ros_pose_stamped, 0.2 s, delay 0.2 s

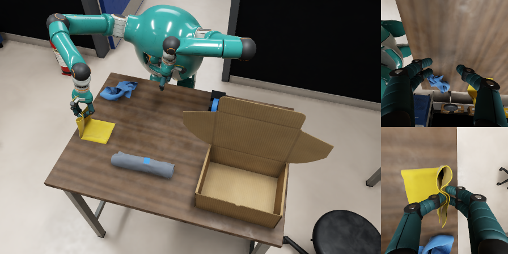R 602 -209 103, 22 -13 -97, -1 -99 13, 0, tips 0 -4 141, 12 10 146, -12 9 144. L 378 107 173, -4 -20 -98, 100 -1 -4, 47, tips 0 32 146, 12 -31 147, -12 -31 147. Base. Camera 1321 470 1184, -58 -15 -80, -25 97 1
right_pose: {position: {x: 0.6017, y: -0.2091, z: 0.1033}, orientation: {x: 0.992, y: 0.003, z: 0.109, w: 0.068}}
right_gripper: {position: 0.0000}
right_thumb: {thumb_x: 0.0000, thumb_y: -0.0041, thumb_z: 0.1415}
right_index: {index_x: 0.0115, index_y: 0.0098, index_z: 0.1457}
right_middle: {middle_x: -0.0115, middle_y: 0.0089, middle_z: 0.1444}
left_pose: {position: {x: 0.3779, y: 0.1066, z: 0.1728}, orientation: {x: 0.707, y: 0.700, z: -0.085, w: 0.058}}
left_gripper: {position: 0.0468}
left_thumb: {thumb_x: 0.0000, thumb_y: 0.0325, thumb_z: 0.1456}
left_index: {index_x: 0.0115, index_y: -0.0315, index_z: 0.1471}
left_middle: {middle_x: -0.0115, middle_y: -0.0313, middle_z: 0.1470}
base: {forward: 0.0000, left: 0.0000, turn_left: 0.000}

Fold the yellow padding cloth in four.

right_pose: {position: {x: 0.6018, y: -0.1951, z: 0.0983}, orientation: {x: 0.987, y: 0.008, z: 0.107, w: 0.117}}
right_thumb: {thumb_x: 0.0000, thumb_y: 0.0123, thumb_z: 0.1319}
right_index: {index_x: 0.0115, index_y: -0.0068, index_z: 0.1376}
right_middle: {middle_x: -0.0115, middle_y: -0.0064, middle_z: 0.1372}
left_pose: {position: {x: 0.3780, y: 0.1067, z: 0.1728}, orientation: {x: 0.707, y: 0.700, z: -0.085, w: 0.058}}
left_gripper: {position: 0.0471}
left_thumb: {thumb_x: 0.0000, thumb_y: 0.0327, thumb_z: 0.1456}
left_index: {index_x: 0.0115, index_y: -0.0313, index_z: 0.1471}
left_middle: {middle_x: -0.0115, middle_y: -0.0315, middle_z: 0.1470}
